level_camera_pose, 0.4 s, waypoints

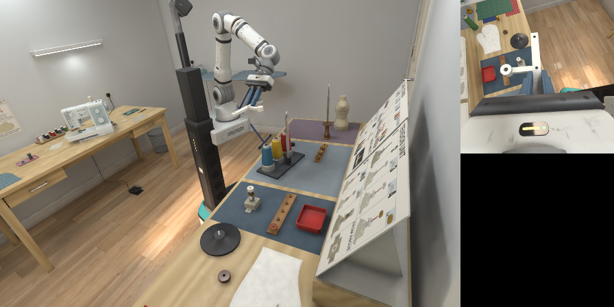R 39 333 1014, -49 71 -51, -72 0 69, 17. Base. Camera 1493, -7 48 87, 99 15 0
R510583504451571449428500569017 B500500500

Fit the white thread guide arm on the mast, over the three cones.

R510583503451571449427500569000 B574500500
